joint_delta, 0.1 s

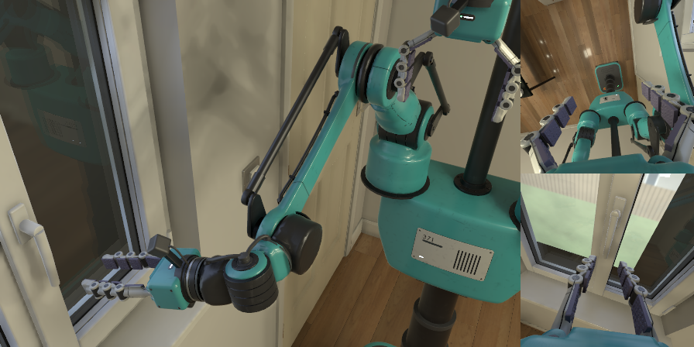R joints 4 51 121 -75 76 86, 734 -465 1404, 18 -95 -25, -98 -19 0, 44. L joints -30 11 62 0 90 30, 428 -49 1661, 0 0 -100, 0 -100 0, 116. Torso joints 470. Camera 1104 23 1989, -72 -40 -57, -48 88 -1

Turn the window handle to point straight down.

R497500500500504500500 L500501500500500500500
